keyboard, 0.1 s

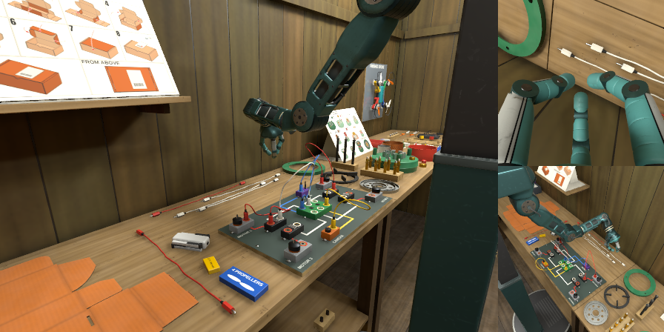R 96 263 1152, 10 93 36, -83 27 -49, 18, tips 0 -17 153, 15 9 152, -15 9 153. Base. Camera 396, -1 27 96, 100 3 0

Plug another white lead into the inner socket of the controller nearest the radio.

> a5 f2 s2 k2 q3 l3
